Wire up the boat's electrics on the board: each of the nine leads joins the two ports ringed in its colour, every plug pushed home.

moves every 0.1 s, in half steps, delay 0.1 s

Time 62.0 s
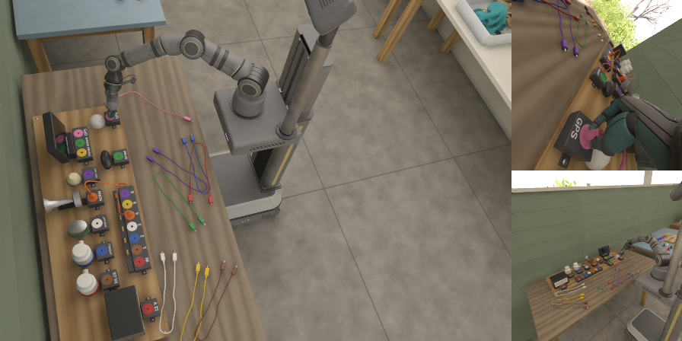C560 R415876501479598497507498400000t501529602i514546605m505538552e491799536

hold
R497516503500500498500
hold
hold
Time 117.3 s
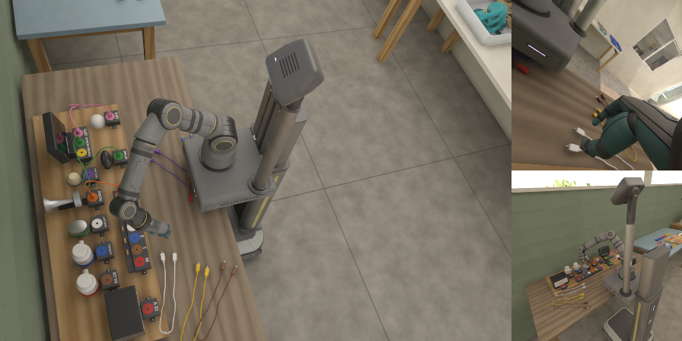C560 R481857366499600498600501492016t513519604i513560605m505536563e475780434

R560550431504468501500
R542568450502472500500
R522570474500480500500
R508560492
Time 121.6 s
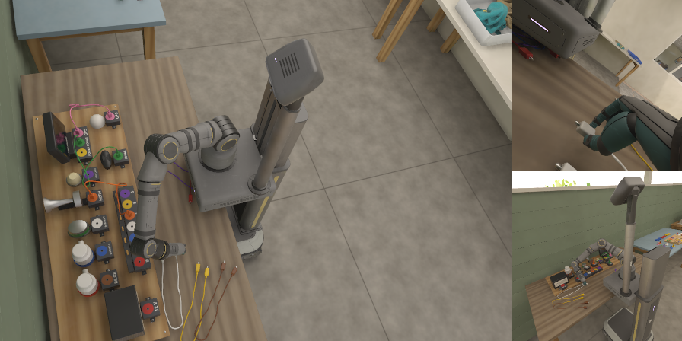C560 R493879366496598518599502511004t512526604i516548605m505536556e475794419

R506526587554500504500
R502544576540500503500
R498542555522500501500t504517494m500501498
R498530538510500500500
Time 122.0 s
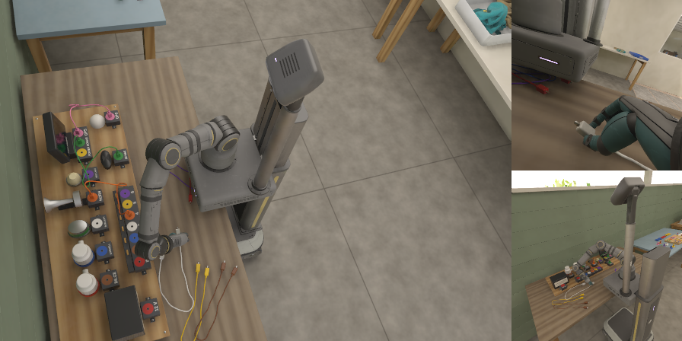C560 R494884382494588548599501511004t513526604i516548605m505537554e477796416

R497516522
hold
hold
hold
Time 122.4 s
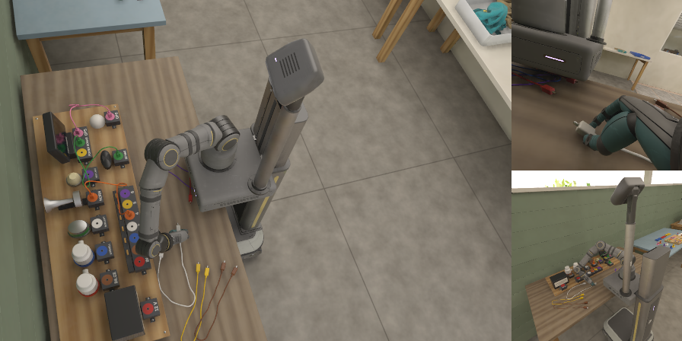C560 R493887385494586550599500511004t513527604i516548605m505537553e476797416

hold
hold
Rt504515495
Rt502507498i500493498
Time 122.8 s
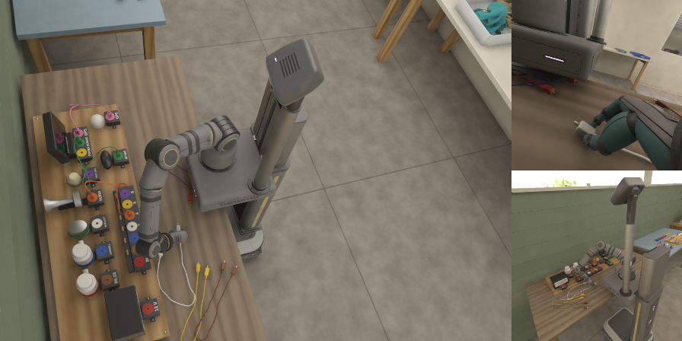C560 R493887385494586550599500511004t513527604i516548605m505537553e476797416

Rt500499500i500501500
Ri500501500
Rt499498500i500501500
Rt500498500i500502500
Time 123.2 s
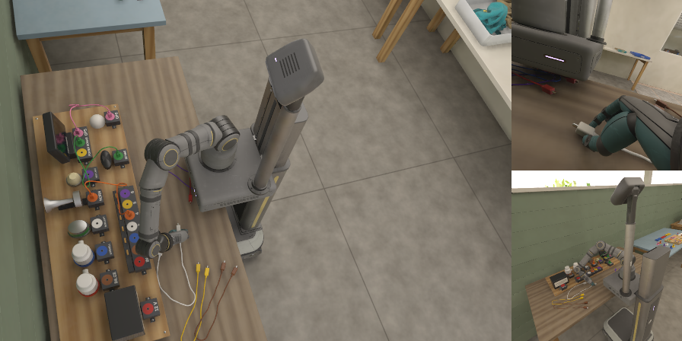C560 R493887385494586550599500511007t514525604i515550606m505537553e476797416

Rt500496500i500503500
hold
Rt500498500i500504500m500499503
Rt499500500i498504499m500500505
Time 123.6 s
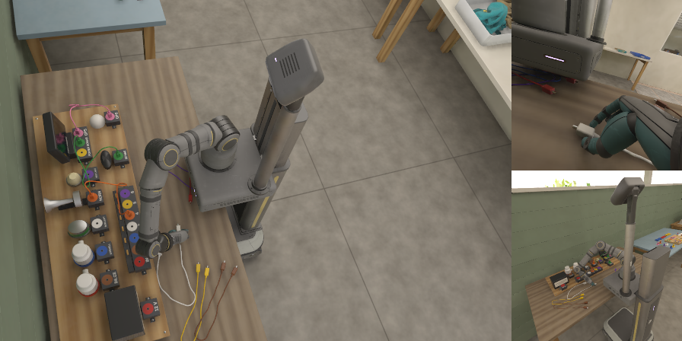C560 R493887385494586550599500511011t513521604i515553606m505537553e476797416

Rm500500506
Ri498502500m500500505
Rm500500505
Rm500499503
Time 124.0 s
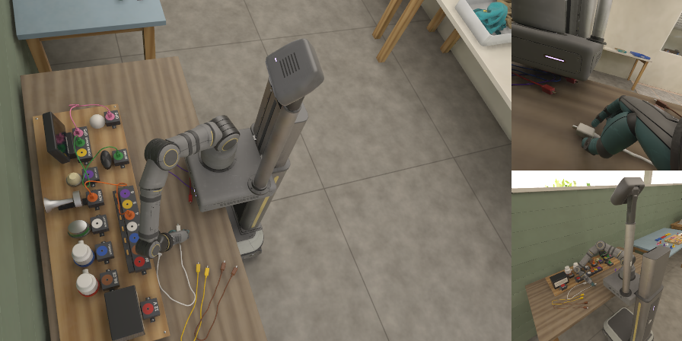C560 R493887385494586550599500511013t513522604i513557605m505537559e476797416

Rm500500502
Rm500500501
Rt500499501i499501500
R500496498506498501500t500498501i499502500
R501494494514496503500t500498500i500502500
R502492490523494507500
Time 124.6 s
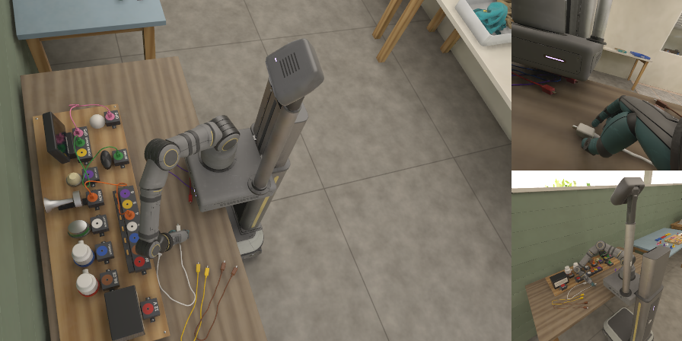C560 R493886385494586551599500511014t512521605i513558606m506537562e476798416

R503490488529492508500
R502494492533492507500
R498502498531492507500
R497510505523494505500
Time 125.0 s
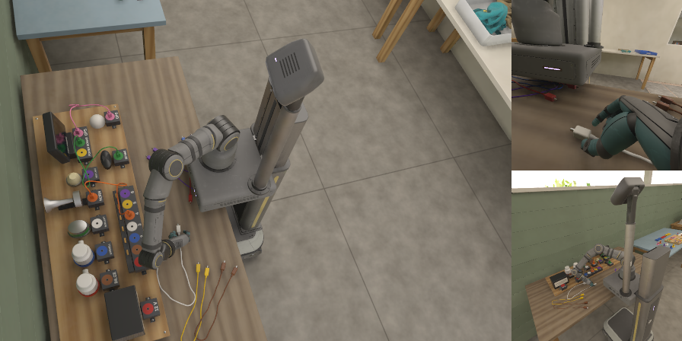C560 R494885384488576564599502516016t512520604i513559606m506537562e480803409

R497514512
R497510512
hold
hold
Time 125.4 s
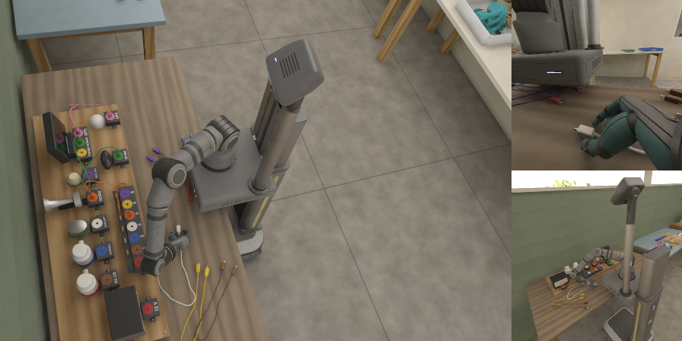C560 R493887385484568571598503519016t512520604i513559606m506537562e482808406

hold
Rt500504500i499495500
Rt501505500i500494500
R500500502500500498500t500505500i500494500
Rt500504500i501493500
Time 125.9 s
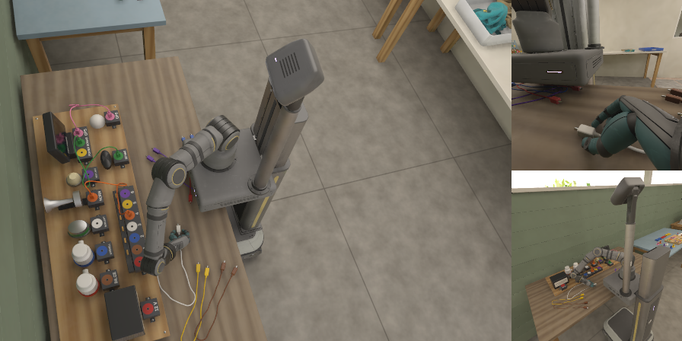C560 R493887385484568571598503519010t513523604i513555606m506537562e482808406

Rt500503500i501494500
Rt500503500i501494500
Rt500501500i500497499
Rt501507498i501491497m500500499
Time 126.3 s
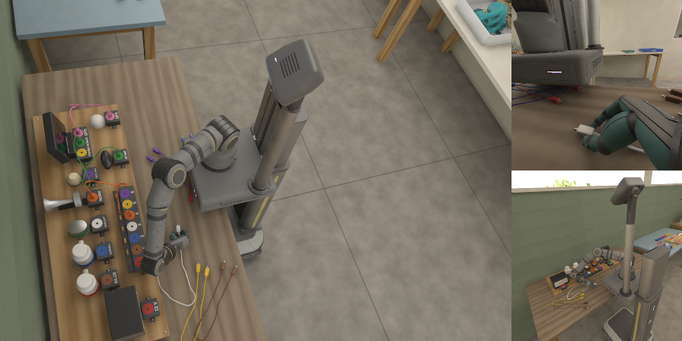C560 R493887385485568572598502519006t513525605i513550606m506537562e482808406

Rt501514495i502486494m500500497
Rt502517494i503484493
R498494502m500500497
R498482502t502517494i503484493m500500497
